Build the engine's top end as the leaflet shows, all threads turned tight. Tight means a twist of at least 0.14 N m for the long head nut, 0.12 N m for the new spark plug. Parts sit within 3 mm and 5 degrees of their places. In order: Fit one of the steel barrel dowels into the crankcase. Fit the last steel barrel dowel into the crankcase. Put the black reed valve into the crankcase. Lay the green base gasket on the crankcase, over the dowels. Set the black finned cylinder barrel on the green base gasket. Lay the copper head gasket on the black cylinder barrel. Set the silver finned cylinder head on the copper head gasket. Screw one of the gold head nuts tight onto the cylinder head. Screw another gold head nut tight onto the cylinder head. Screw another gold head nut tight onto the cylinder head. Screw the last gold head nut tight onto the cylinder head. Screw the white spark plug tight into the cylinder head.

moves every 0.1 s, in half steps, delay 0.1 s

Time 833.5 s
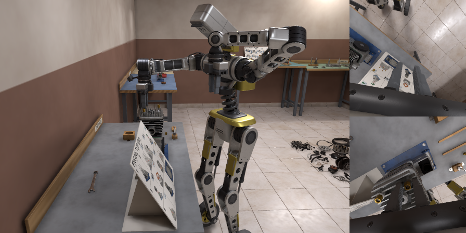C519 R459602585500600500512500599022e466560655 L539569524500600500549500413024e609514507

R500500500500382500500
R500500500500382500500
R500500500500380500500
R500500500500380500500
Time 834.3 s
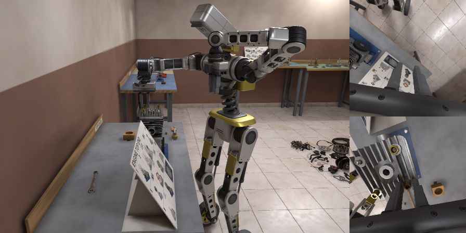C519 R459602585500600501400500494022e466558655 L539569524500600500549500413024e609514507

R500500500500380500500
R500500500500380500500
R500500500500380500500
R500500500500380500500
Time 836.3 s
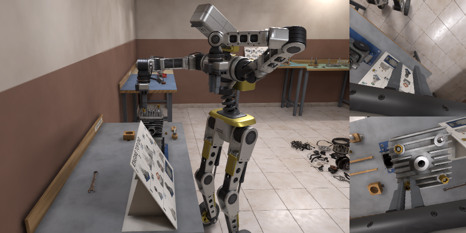C519 R459602584500600500495500400012e466557656 L539569524500600500549500413024e609514507

R500500500502610501500
R500500500500610500500
R499500502500610500500
R499500502502610501500
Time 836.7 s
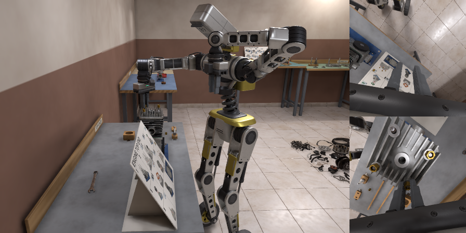C519 R459602584500600500424500435012e466558656 L539569524500600500549500413024e609514507

R499500502502610501500
R500500500502610501500
R500500500502610501500
R500500500500612500500
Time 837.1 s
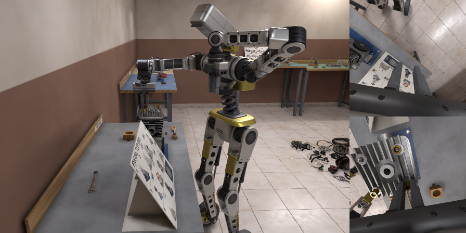C519 R459602584500600500400500509012e466558655 L539569524500600500549500413024e609514507

R500500500500612500500
R502500501500610500500
R502500501500610500500
R502500501502610501500
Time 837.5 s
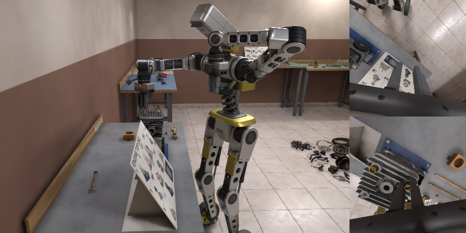C519 R459603584500600500438500579012e466559655 L539569524500600500549500413024e609514507

R502500501502610501500
R502500501500606500500
R502500501500586500500
R502500501500566500500
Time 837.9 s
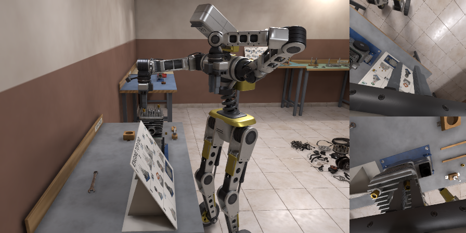C519 R459603585500600500511500599012e466560655 L539569524500600500549500413024e609514507

R500500500500554500500
R500500500500552500500
R500500500500554500500
R500500500500554500500
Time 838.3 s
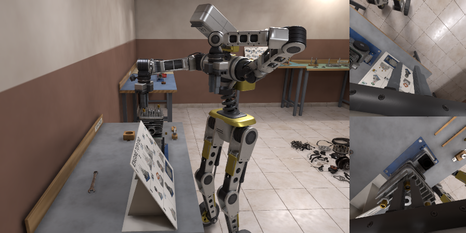C519 R459603585500600500548500588012e466561655 L539569524500600500549500413024e609514507

R500500500500554500500
R500500500500552500500
R499500502500534500500
hold
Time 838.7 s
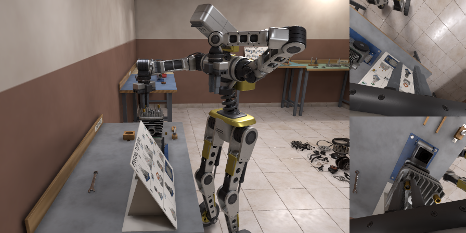C519 R459603584500600500576500565014e466562655 L539569524500600500549500413024e609514507

hold
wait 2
R500500500502502501510
hold
hold
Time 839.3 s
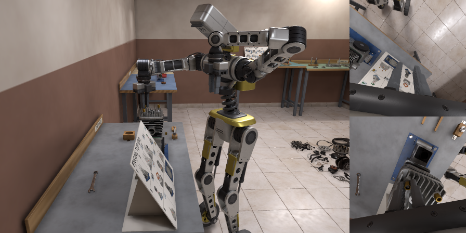C519 R459603584500600500578500563015e467562655 L539569524500600500549500413024e609514507

hold
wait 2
R503478506500482500500e497480505
R506458515498462499500e494454515
R513460530498442499500
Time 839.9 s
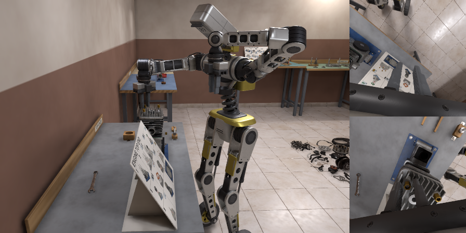C519 R459601585500600501575500566024e466560655 L539569524500600500549500413024e609514507

R519476545501426498500
R522492556501416498500
R522502558501414498500
R525514562501416498500
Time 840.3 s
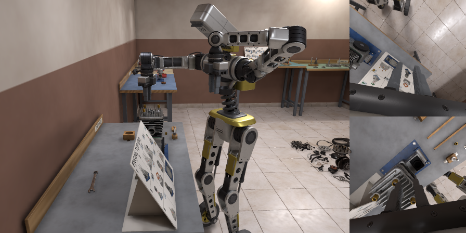C519 R463595593500600500534500594024e465555664 L539569524500600500549500413024e609514507

R525524562500416500508
R522534563500414500500
R520542562501414498500
R520550562501416498500
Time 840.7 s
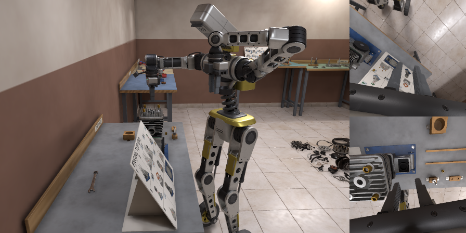C519 R468600607500600500472500596032e466558677 L539569524500600500549500413024e609514507

R520558562501416498500
R520564559500414500500
R520570559500414500500
R520576562501416498500
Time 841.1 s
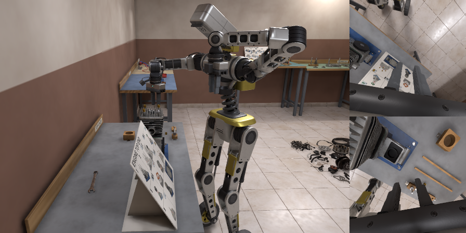C519 R472612620500600501421500562032e470563691 L539569524500600500549500413024e609514507

R520580562501416498500
R520584562498414499500e534506558
R520586562498414499500
R520588564500414500500
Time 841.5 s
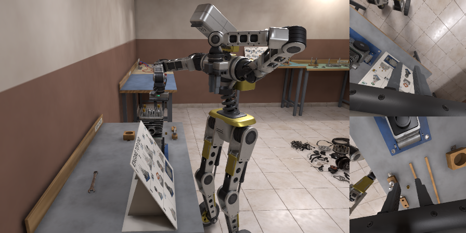C519 R476629633500600501400500504032e477566704 L539569524500600500549500413024e609514507

R521588565500414500500
R523586566500416500500
R524582564498416499500
R522574558498420499500
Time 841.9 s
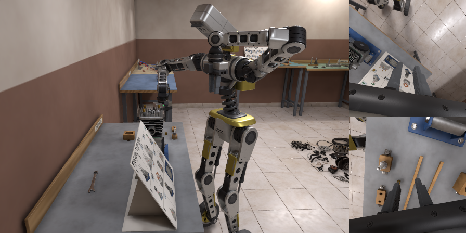C519 R481648647500600501417500445032e485568714 L539569524500600500549500413024e609514507

R519564552500430500500
R513550535500452500500
R506538517500472500500
R502520505
